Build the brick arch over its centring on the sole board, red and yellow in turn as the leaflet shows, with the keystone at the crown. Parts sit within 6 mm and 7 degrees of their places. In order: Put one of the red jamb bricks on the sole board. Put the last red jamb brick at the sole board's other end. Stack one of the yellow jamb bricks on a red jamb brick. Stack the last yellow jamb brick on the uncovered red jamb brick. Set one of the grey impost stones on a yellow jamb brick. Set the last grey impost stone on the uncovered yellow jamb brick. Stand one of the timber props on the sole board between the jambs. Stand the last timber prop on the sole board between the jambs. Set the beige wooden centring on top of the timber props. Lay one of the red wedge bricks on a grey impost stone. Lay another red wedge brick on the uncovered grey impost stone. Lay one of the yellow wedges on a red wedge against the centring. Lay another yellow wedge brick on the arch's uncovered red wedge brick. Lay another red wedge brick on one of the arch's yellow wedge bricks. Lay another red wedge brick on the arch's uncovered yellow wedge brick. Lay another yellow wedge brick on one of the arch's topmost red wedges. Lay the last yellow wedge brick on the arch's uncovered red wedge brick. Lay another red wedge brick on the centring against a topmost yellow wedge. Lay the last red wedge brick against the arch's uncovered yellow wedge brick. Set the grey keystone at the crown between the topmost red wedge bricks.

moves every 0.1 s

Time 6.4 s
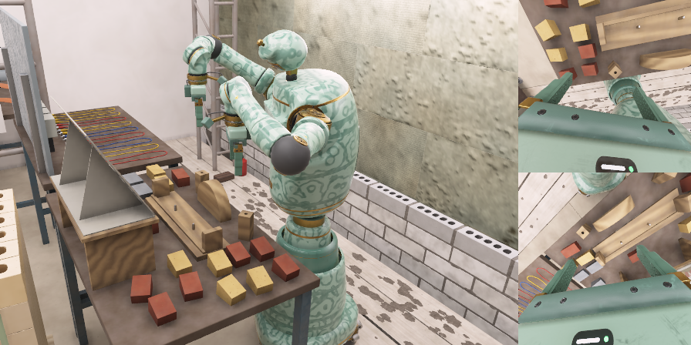C524 R452622621500600500517500402110e455571693 L487635550500600500483500598110e523601490

hold
R501498500 L501498500
R501493500e502494500 L501494500e503492501
R501487500e504488500 L501488501e505484501
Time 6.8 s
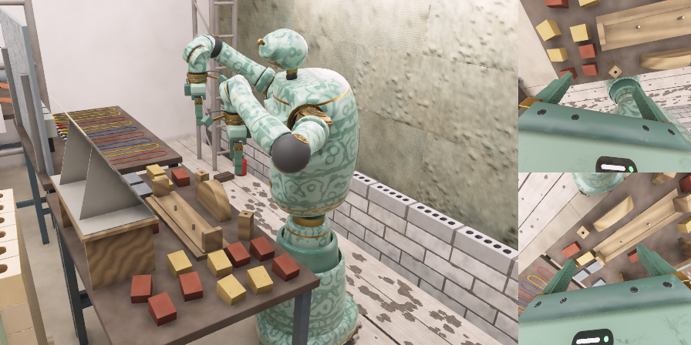C524 R452620620500600500517500401110e456570693 L487633550500600500483500598110e524599490

R502483501500500501500e506482500 L502482501500500501500e506478502
R502479501e507479500 L501478500e506476502
R501475500e508476500 L501475500e506473503
R500472500e509474500 L501472501e505471503
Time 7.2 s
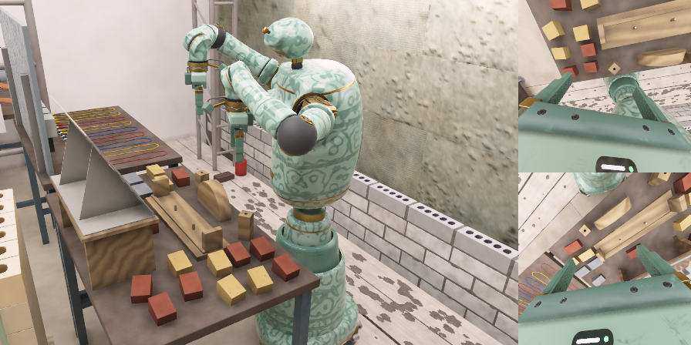C524 R452610621499600500517500401110e459561693 L488623550499600500483500598110e526589491

R500474500e508475500 L500474501e504473503
R501476501e507477500 L501476500e504474502
R501478500e506478500 L500478500e505476502
R500478500e506477500 L500478500e504476502
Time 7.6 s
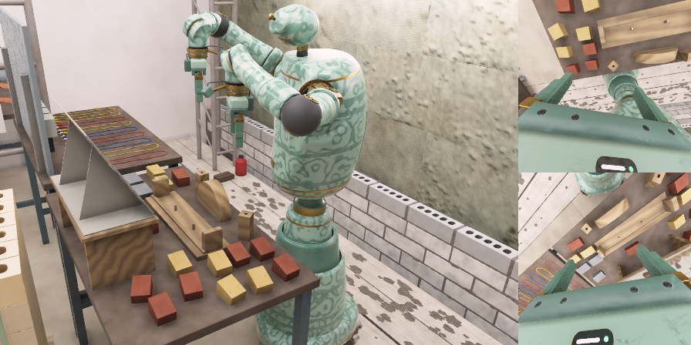C524 R452600621499600500517500402110e462550692 L488612550499600500483500598110e528577492

R500478500e506478500 L501478500e504476502
R500478500e506478500 L501477500e504476502
R501480500e505479500 L500479501e503477502
R500478500e505478500 L500478501e503476502
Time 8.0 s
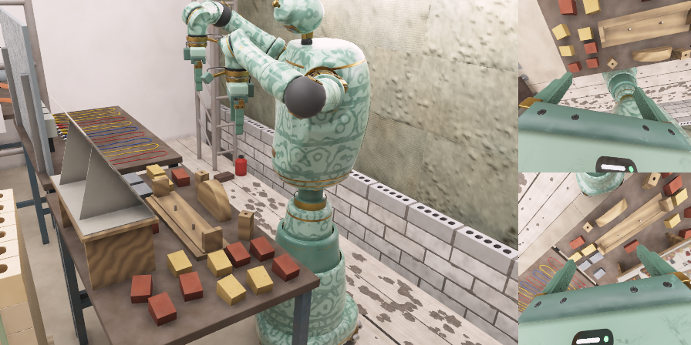C524 R452591621499600500517500402110e464540692 L488603550499600500483500598110e530567493

R500478500e505478500 L500478500e503476502
R500478500e505478500 L500478500e503476502
R501480500e504480500 L500480500e503478502
R500480500e504480500 L500480500e503478502
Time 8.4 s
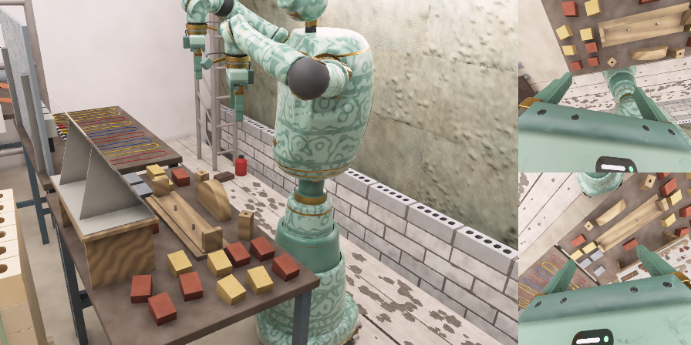C524 R452582621499600500517500402110e466531691 L488594550499600500483500598110e531557494

R500480501e504480500 L500480500e503478502
R500481501e503480500 L500480500e502479501
R500480500e503479499 L500480500e502477501
R500481500e502480499 L500481500e502476501
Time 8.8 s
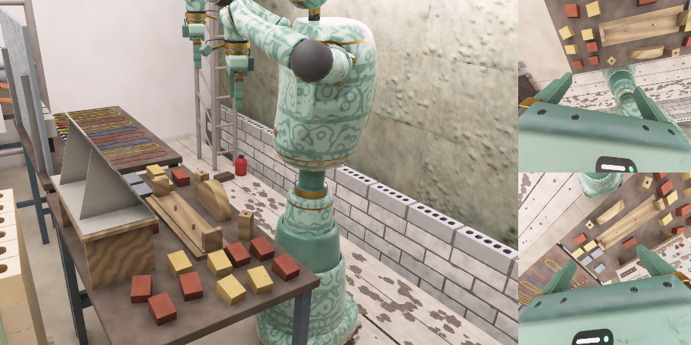C524 R452573621499600500517500401110e468522691 L487585550499600500483500598110e532547495

R500484500e501482500 L500484500500500500500e502479501
R500489500e501487500 L501490501e502485501
R500496500500500499500e501495500 L500496500e501492501
L500498500
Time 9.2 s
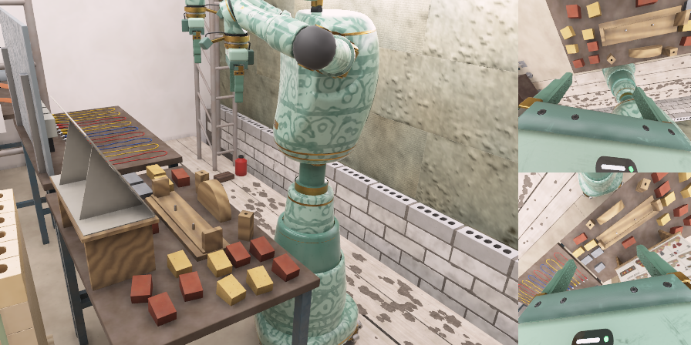C524 R452570621500600500517500401110e468517691 L487582550499600500483500598110e533540495

hold
hold
hold
hold
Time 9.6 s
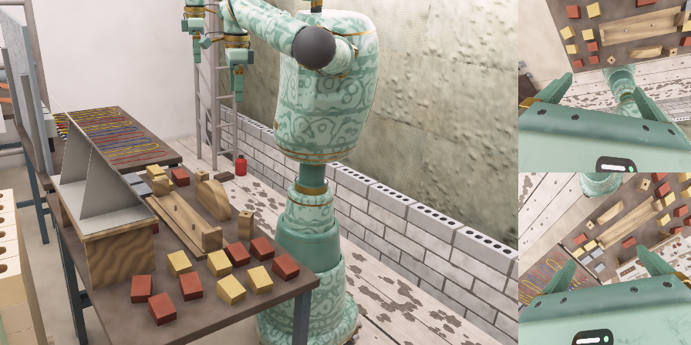C524 R452570621500600500517500402110e468517691 L487582550499600500483500598110e533540495

R501500499499500500500
R503501496497501498500
R507502493495503496500e499502502
R510502489493504494500e499501503
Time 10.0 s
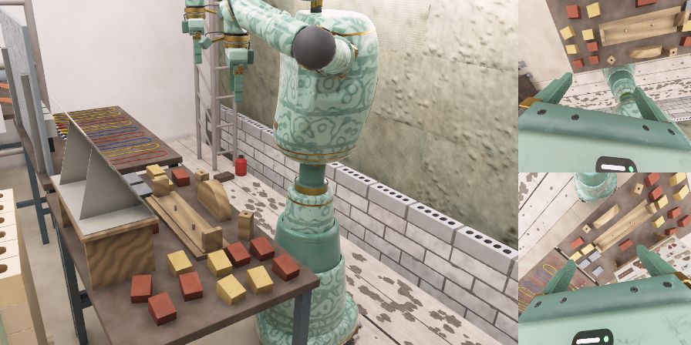C524 R454571618504600494514494401110e468518691 L487582550499600500483500598110e533540495

R513502486491505492500e498504504
R516502482489507489500e496508505
R519500478487509487500e496508506
R521497475485512484500e496508507
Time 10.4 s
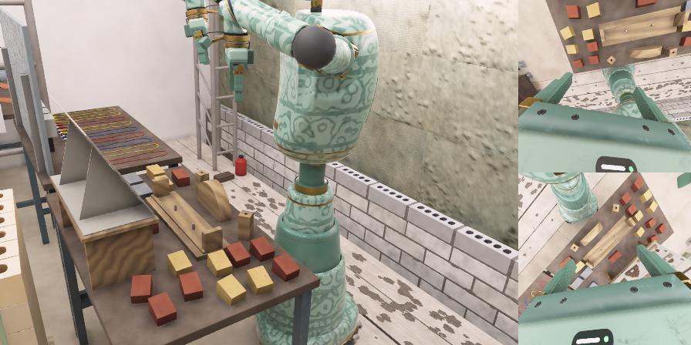C524 R460571609518595476500475403110e467520693 L487582550499600500483500598110e533540495

R523493472483515481500e495511507
R523488470482517477500e495512509
R522481468482520473500e495513509
R518475468483523470500e495514510
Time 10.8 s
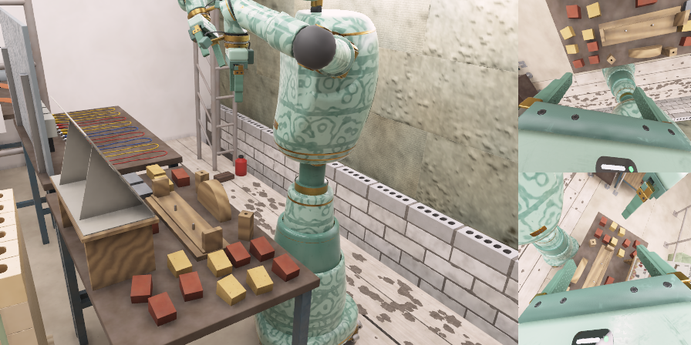C524 R470565596538575445463458417110e465525696 L487582550499600500483500598110e533540495

R512469468484526466500e495515511
R504464470484528461500e495516511
R493461473485530457500e495519513
R481462478488532454500e495520512
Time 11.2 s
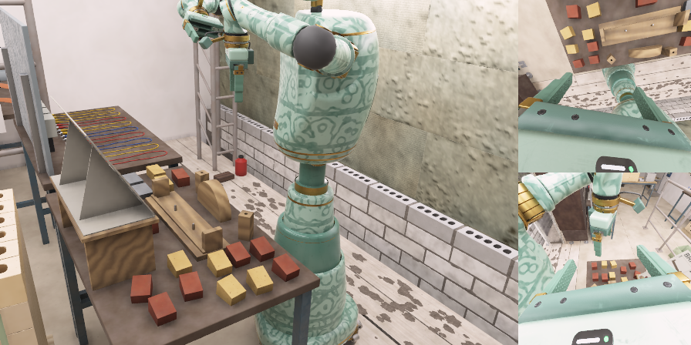C524 R469550583539535415414480453110e463531700 L488582550499600500483500598110e533540495

R468465483490534450500e496520513
R456473490491534447500e497519513
R445485498492535445500
R436500506494535444500
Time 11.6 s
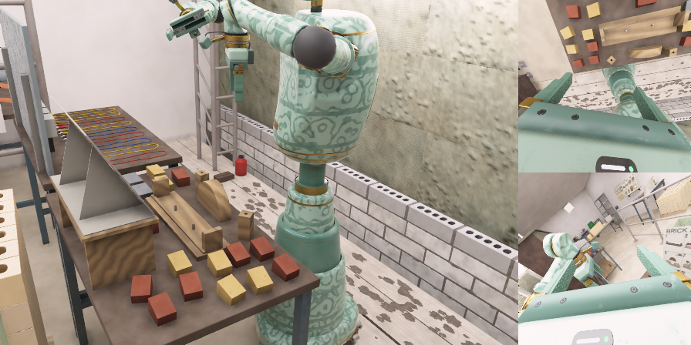C524 R448541581504503400414551498110e462538705 L487582550499600500483500598110e533540495

R432516516495536444500
R432533526497536447500
R435549535499537449500e501526516
R442561544501537452500e502529516
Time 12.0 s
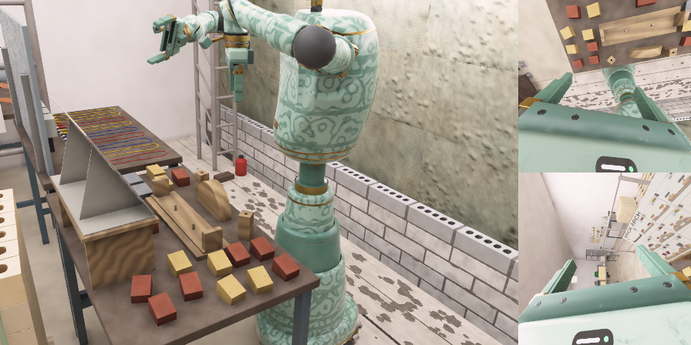C524 R420557593457513411481595523110e462548711 L487582550499600500483500598110e533540495

R453571551503536456500e503529515
R464579557506535459500e505529516
R477579560508533462500e506526515
R491576562509531465500e507523514
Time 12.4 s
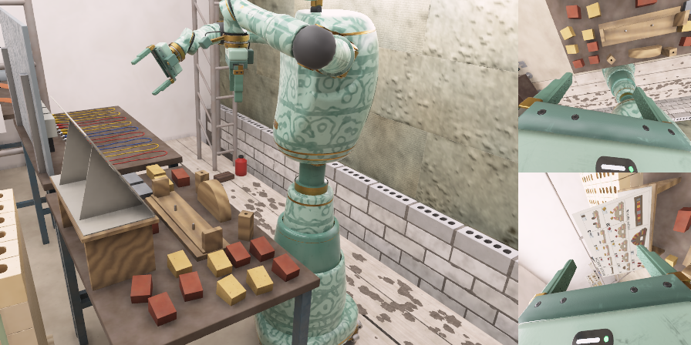C524 R407590618438551440550584521110e464560718 L487582550499600500483500598110e533540495

R503573562511529468500e508522514
R511566560512526471500e508520512
R518558556512522474500e508517511
R523550553513520477500e508515510
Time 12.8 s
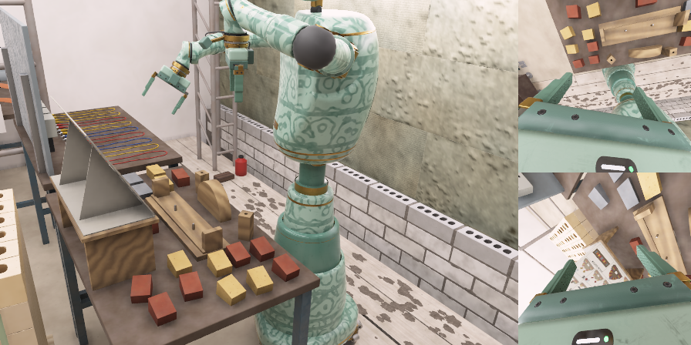C524 R413617643451582471584553506110e468569724 L487582550499600500483500598110e533540495

R525543548513517479500e508513509
R525535542511514482500e507512507
R524528537510512484500e507510508
R522521532509510487500e506508506
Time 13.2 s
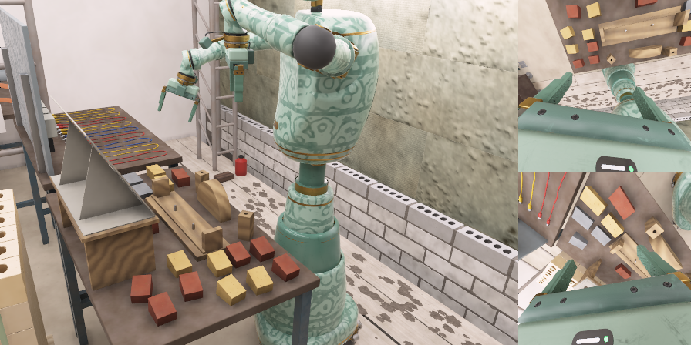C524 R424631660470595492595530494110e472574728 L487582550499600500483500598110e533540495

R518516526508508490500e504505504
R514511519506505493500e503505503
R510508513505503494500e502504502
R506504507e501502500
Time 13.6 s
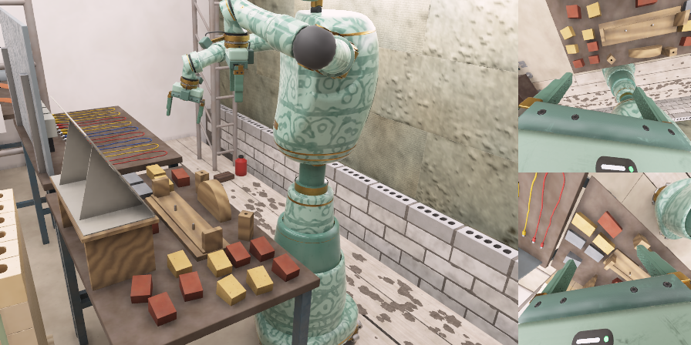C524 R429636667480598502597520489110e473577730 L487582550499600500483500598110e533540495

R503501503501501499500
hold
hold
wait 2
B501500506
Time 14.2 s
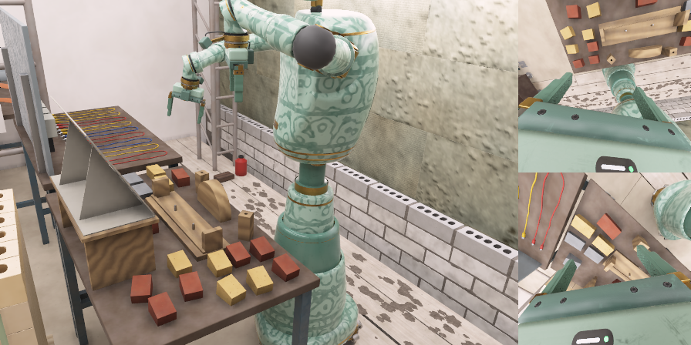C524 R430636667480598502597520489110e474577730 L487582550499600500483500598110e533540495

B504499518
B506498531
R499500499 B508497542
B511497552
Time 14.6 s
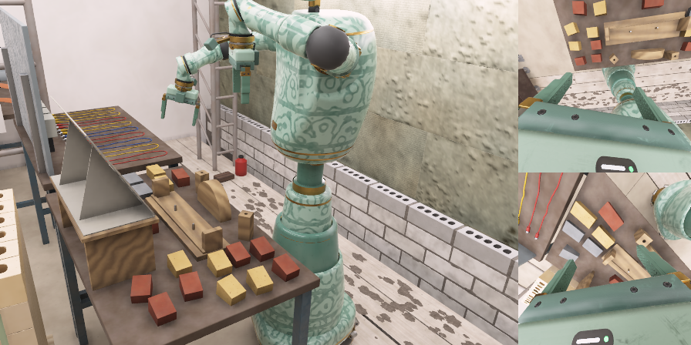C524 R424636657480598500598520497110e463577724 L492582545499600500474500597110e542540494

B513497561
B514496568
B515496573
B516496577
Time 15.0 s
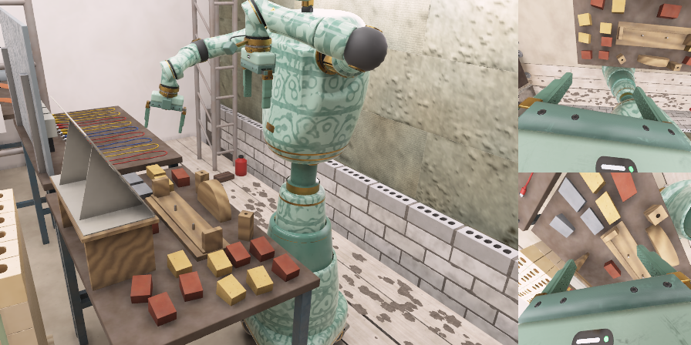C524 R415636631480598496597520517110e440577704 L504582534499600500456500590110e563540494

B516496577
B516496575
B515496572
B514496566
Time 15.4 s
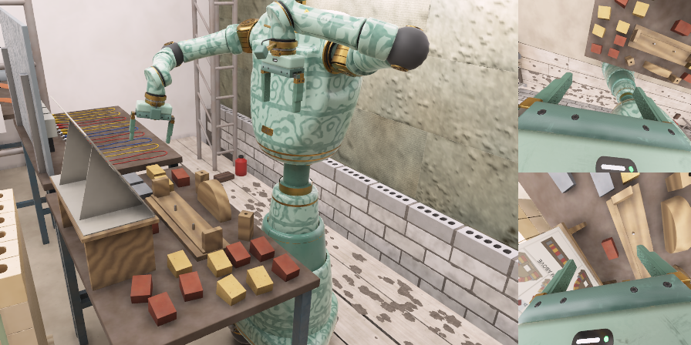C524 R411636599482598492590520538110e419577676 L519582525499600499437500577110e586540500

B512497557
B510497547
B507498535
B505499524
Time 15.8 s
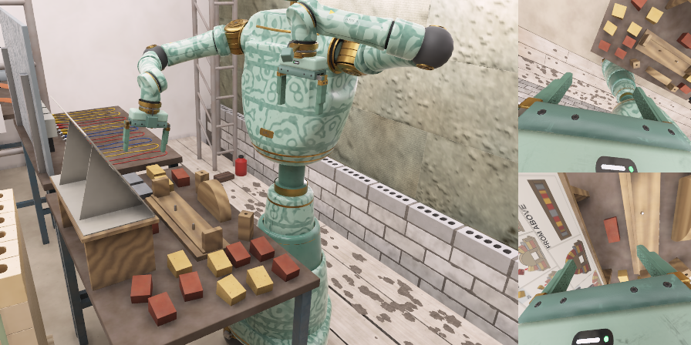C524 R413636579483598490584520551110e409577656 L530582521500600499426500567110e600540506

B502499512
hold
hold
hold
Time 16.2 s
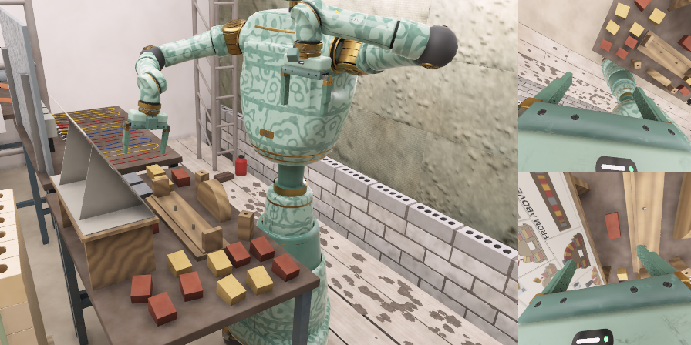C524 R413636577483598489583520552110e408577653 L532582521500600499425500566110e602540507

hold
R504510502
R507522505
R510533507
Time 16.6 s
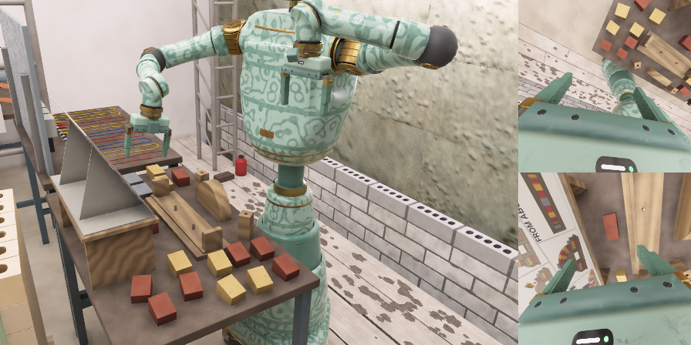C524 R415641578483598489583520552110e408579654 L532582521500600499425500566110e602540507

R510540508500500500463
R509546507
R507549505
R503550502
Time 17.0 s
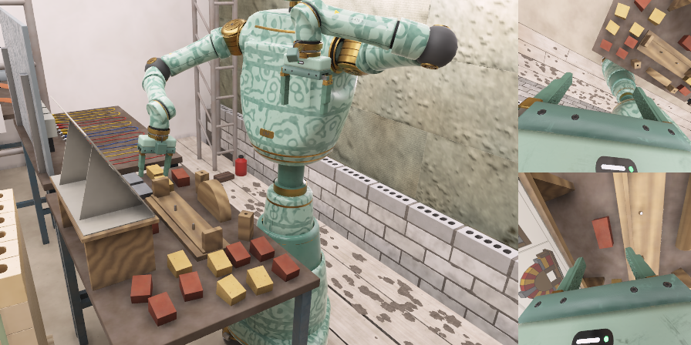C524 R418660580483598490583520552073e412589654 L532582521500600499425500566110e602540507

R498550500
R495547497
R492544495
R491536495
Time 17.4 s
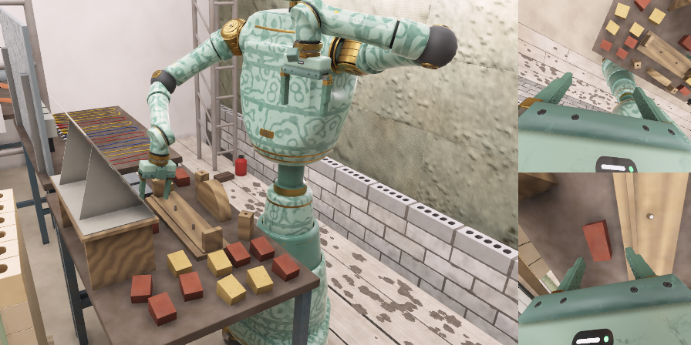C524 R416681579483598490583519552073e417598650 L532582521500600499425500566110e602540507

R492527495
R494516496499501500500
R496509497
R497505498
